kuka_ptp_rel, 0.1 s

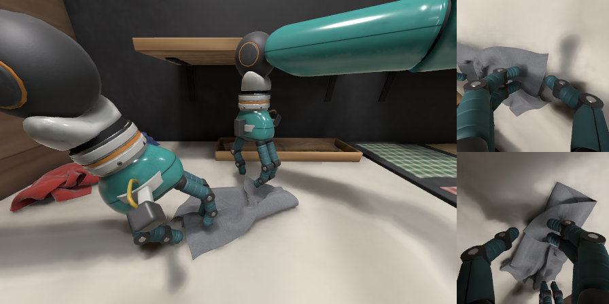R joints 83 31 -70 77 80 -89 -158, 501 -54 48, -4 -3 -100, -77 -64 5, 40, tips 0 -29 145, 12 28 146, -12 28 147. L joints 63 54 -67 126 60 -68 23, 374 62 35, 18 -35 -92, -43 81 -39, 35, tips 0 27 145, 12 -25 147, -12 -25 147. Torso joints 479. Base. Head 0 25. Camera 200 0 245, 91 0 -42, 0 -100 0

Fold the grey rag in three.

R: PTP_REL {A1 -0.25, A2 -0.13, A3 -0.11, A4 -0.12, A5 -0.23, A6 0.24, A7 -0.05}
R: GRIP(40.1)
L: PTP_REL {A1 -0.20, A2 -0.05, A3 -0.13, A4 -0.15, A5 -0.24, A6 0.18, A7 -0.10}
L: GRIP(34.8)
